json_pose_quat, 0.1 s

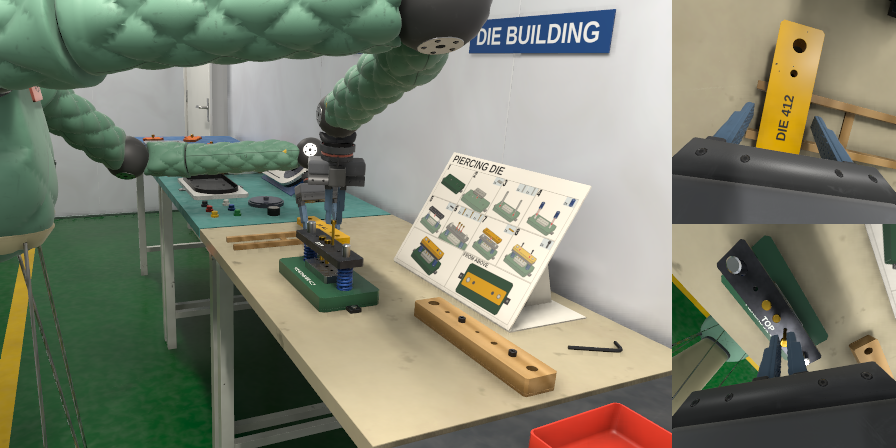R 683 -44 1019, 3 8 -100, 91 -42 -1, 10. L 838 315 890, -1 -41 -91, -100 3 0, 80. Base. Camera 141 -1060 1315, 46 85 -26, 88 -46 4
{"right": {"position": [0.683, -0.044, 1.019], "rotation": [0.025, -0.843, -0.537, -0.031], "gripper": 0.010}, "left": {"position": [0.838, 0.315, 0.890], "rotation": [0.151, 0.681, -0.701, 0.148], "gripper": 0.080}, "base": [0.000, 0.000, 0.000]}

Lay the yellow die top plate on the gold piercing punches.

{"right": {"position": [0.683, -0.044, 1.016], "rotation": [0.027, -0.845, -0.533, -0.034], "gripper": 0.000}, "left": {"rotation": [0.151, 0.682, -0.701, 0.147]}}
